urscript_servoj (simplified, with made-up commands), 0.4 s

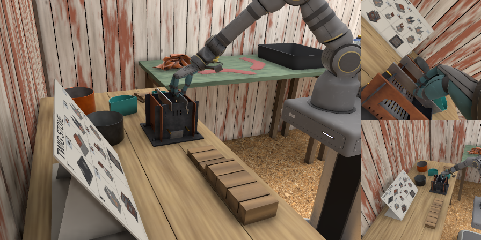R joints 27 34 -17 103 89 35 -112, 507 -262 146, 18 -1 -98, 98 -1 18, 1, tips 12 33 105, 18 46 105, 3 47 105. Torso joints 586. Base. Camera 880 679 497, -34 -85 -41, -93 36 3
servoj([0.4798, 0.5885, -0.2890, 1.7959, 1.5507, 0.6151, -1.9491])
rq_move(251)
set_thumb([0.012, 0.033, 0.105])
set_index([0.018, 0.046, 0.105])
set_middle([0.003, 0.047, 0.105])
set_torso([0.586])
set_base([0.000, 0.000, 0.0000])

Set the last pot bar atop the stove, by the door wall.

servoj([0.4800, 0.5893, -0.2887, 1.7957, 1.5514, 0.6151, -1.9500])
rq_move(198)
set_thumb([0.012, 0.023, 0.104])
set_index([0.018, 0.055, 0.105])
set_middle([0.003, 0.054, 0.105])
